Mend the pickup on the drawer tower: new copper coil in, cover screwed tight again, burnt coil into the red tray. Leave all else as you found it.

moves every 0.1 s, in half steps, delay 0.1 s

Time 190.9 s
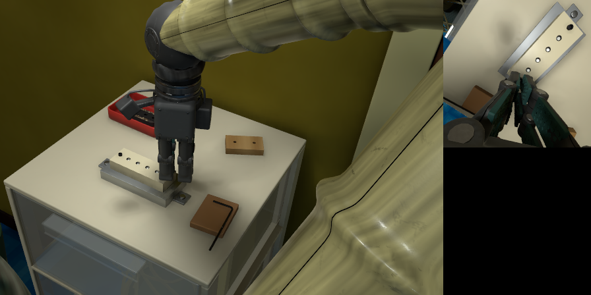C540 R490627391500600500505500600005e551513304

R498502501500494500507
R497502507500454500500e533526516
R496502512500410500500e562552530
R499502516500388500500e569564537
R495502513500384500500e563566539
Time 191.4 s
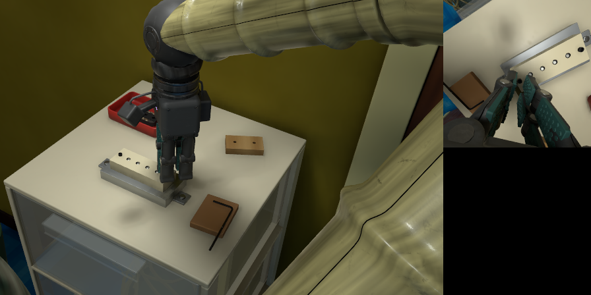C540 R489627393500600500451500587013e561522309

R488502511500384500500e554564540
R484502509500382500500e547562540
R485504506500384500500e540560538
R484504501500384500500e536558536
R484504499500382500500e533556533
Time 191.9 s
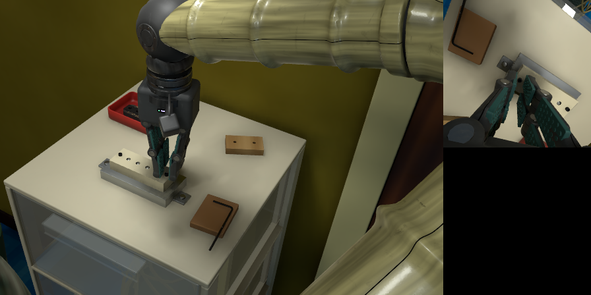C540 R486627395500600500400500497013e574538319

R485504496500382500500e530554530
R485504493500382500500e529556528
R488504489500382500500e527554525
R491504487498384501500e525552522
R494504487500388500500e525552519
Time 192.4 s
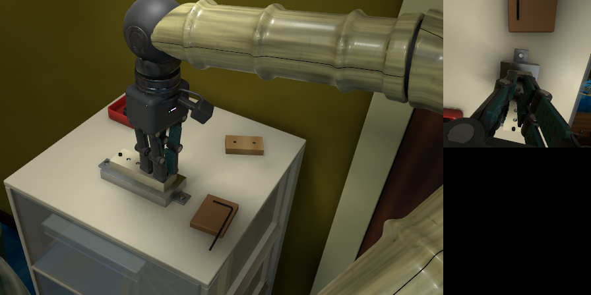C540 R483627393500600500456500410013e581552326

R495504486500388500500e524552517
R500504486498388501500e523550516
R503504486498390501500e523550513
R505504487500392500500e521548510
R507504488500392500500e520550508
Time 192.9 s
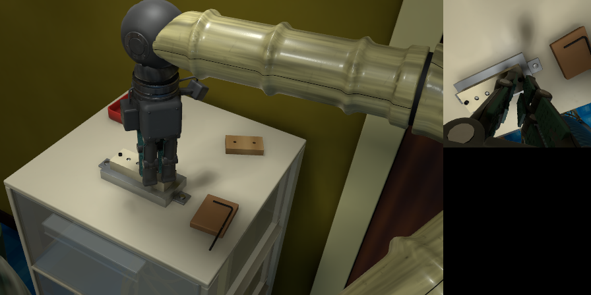C540 R483627389500600501554500416013e587565329

R508504490498394501500e520550508
R510504490498394501500e517548508
R513504494499394498500e516548509
R512506497499394498500e514548510
R512506499498396501500e513546508
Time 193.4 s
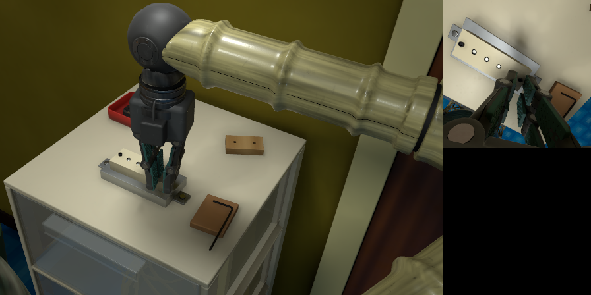C540 R486627388500600501600500499013e592578331

R513506501497402499487e511542509
R508506502499436498500e504528509
R499506503499474498500
hold
R496506501498504501500
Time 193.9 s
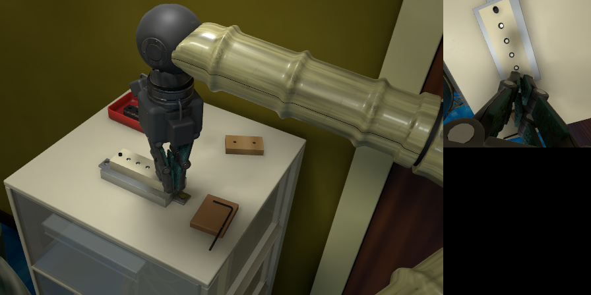C540 R488627388501600501589499545005e594584332

R492506498498540501500
R486506497498582501500e491470497
R483506500499604498500e487462499
R482506502500608500500e483456497
R483506504500608500500e484452494
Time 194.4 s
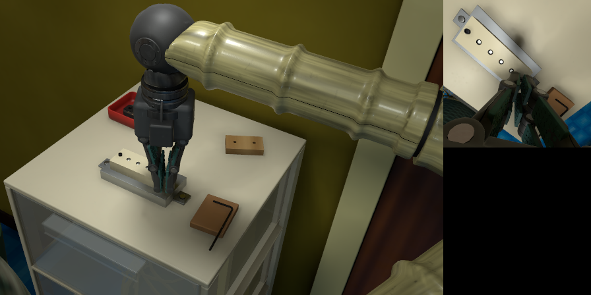C540 R486627387501600501598500479005e591576331

R486506507498608501500e482454495
R487506509498610501500e482454495
R489506512500610500500e479454495
R492506513500610500500e478454493
R495506513500614500500e479452490
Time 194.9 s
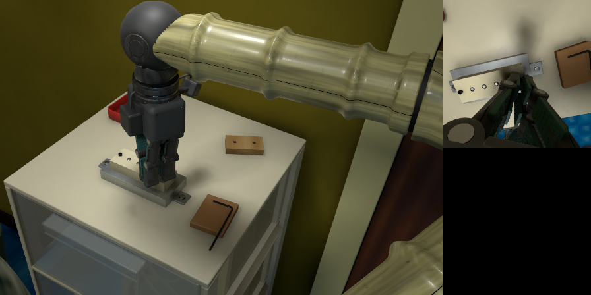C540 R483627390500600500537500407005e586563329

R497506514500616500500e478450489
R502506513500612500500e478452486
R505506514500614500500e477452484
R508506512500614500500e476450480
R510506510500614500500e475450478
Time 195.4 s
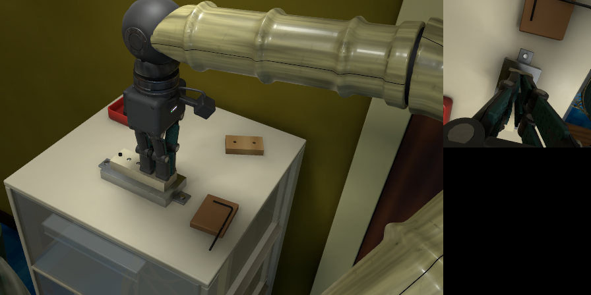C540 R483627393500600500448500415005e582553327

R512506507500616500500e475450474
R509504503500592500500e478460479
R504504499500546500500
hold
hold
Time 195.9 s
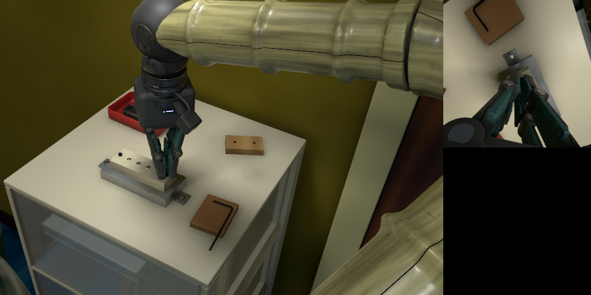C540 R485627395500600501405500470005e576543321

R501506497498518501500
R503506498498534501500
R503504498500540500500e490482492
R503506498499540498500
R505506497498542501500
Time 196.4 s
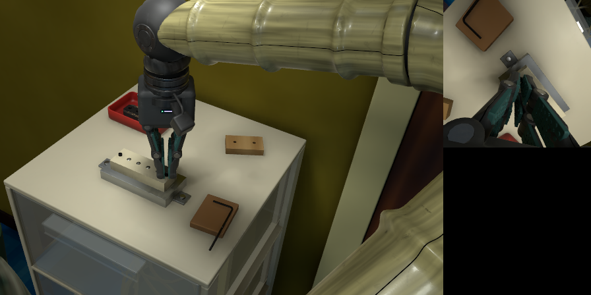C540 R486627395500600500400500495005e574539320

R505504497500542500500e489484488
R504504495500540500500
R502504496498538501500
R502504496499530498500
R501504497499522498500
